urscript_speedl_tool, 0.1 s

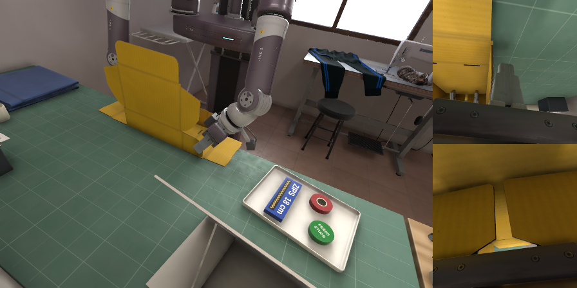R -190 452 708, 50 83 -25, 44 0 90, 69. L -2 416 505, -55 83 14, -43 -14 -89, 0. Base. Camera 1233, 7 62 78, 99 -12 0

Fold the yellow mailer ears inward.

speedl(in_tool([0.000, 0.000, 0.000, 0.00, 0.00, 0.00]), a=5) # right
rq_move(65) # right
speedl(in_tool([-0.080, -0.216, 0.014, -0.22, -0.03, 0.05]), a=5) # left
rq_move(254) # left
set_base([0.000, 0.000, 0.00])
